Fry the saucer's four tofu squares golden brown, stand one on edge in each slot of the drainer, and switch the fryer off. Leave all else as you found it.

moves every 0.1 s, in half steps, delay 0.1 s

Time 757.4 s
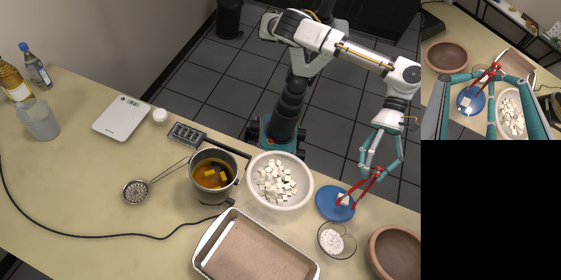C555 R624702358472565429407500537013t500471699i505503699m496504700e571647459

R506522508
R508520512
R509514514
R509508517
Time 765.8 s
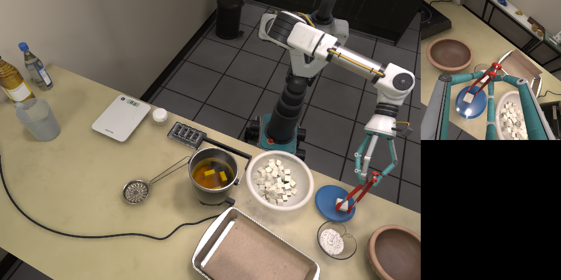C555 R624707356478565427404500529011t500473698i504502698m496503699e566648458

R503484503
R503476503
R503464503
R503454503
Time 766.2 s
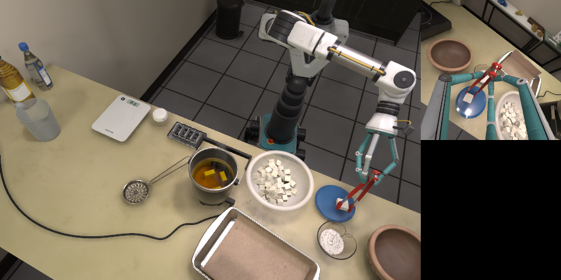C555 R624704356478565427404500529011t500473698i504502698m496503699e567647459

R503444503
R502440504
R503444503
R503450503
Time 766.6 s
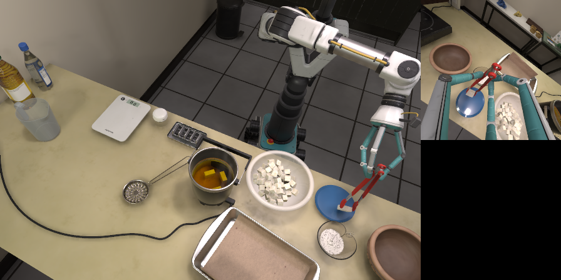C555 R624694356478565427404500529011t500474698i504502698m496503700e567645461

R503462503
R503474503
R503486503
hold
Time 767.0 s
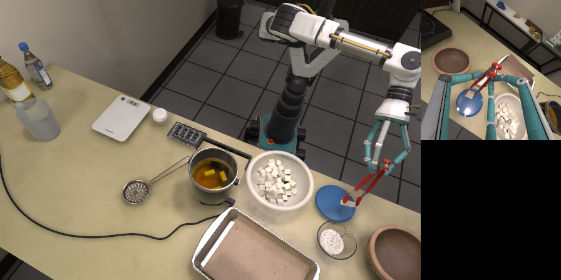C555 R624689356478565427404500529011t500474698i504502698m496503700e568643462

hold
R503496503
hold
hold
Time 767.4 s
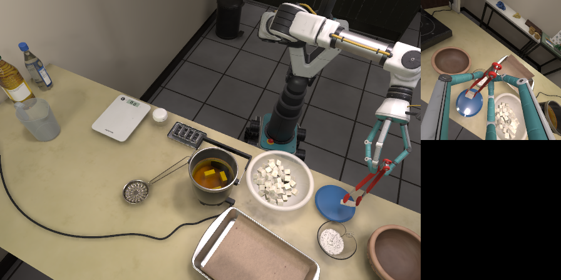C555 R624689356478565427404500529011t500474698i504502698m496503699e568643462

hold
R500488503
R496478504500504500500
R492458506500510500500
